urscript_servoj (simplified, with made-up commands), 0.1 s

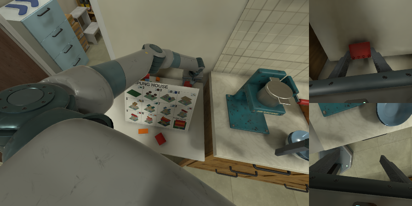R joints 122 65 -136 131 89 -69 61, 443 -361 310, 0 0 -100, 0 -100 0, 128. L joints 69 12 -104 44 70 -55 -109, 801 186 39, 27 13 -96, -45 89 0, 63. Torso joints 831. Base. Head 34 58. Camera 114 36 801, 43 30 -85, 56 -83 0
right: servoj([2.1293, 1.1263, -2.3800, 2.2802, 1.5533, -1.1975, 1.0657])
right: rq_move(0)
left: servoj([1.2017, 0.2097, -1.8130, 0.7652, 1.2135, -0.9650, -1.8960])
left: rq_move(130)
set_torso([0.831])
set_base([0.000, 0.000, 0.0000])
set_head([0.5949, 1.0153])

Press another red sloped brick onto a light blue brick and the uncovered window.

right: servoj([2.1300, 1.1256, -2.3797, 2.2819, 1.5530, -1.1980, 1.0679])
left: servoj([1.2606, 0.3791, -1.8299, 1.0579, 1.1551, -1.0197, -1.7644])
left: rq_move(150)
set_base([0.000, 0.000, 0.0004])
